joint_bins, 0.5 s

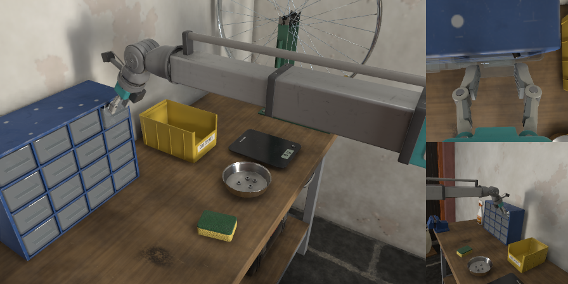R joints 91 210 210 0 -55 0, 36 -1012 283, -1 -57 -82, -100 2 0, 36. Torso joints 823. Camera 612 -335 717, -70 -46 -54, -54 84 -1

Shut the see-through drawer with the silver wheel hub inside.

128 134 134 129 127 126 129 128
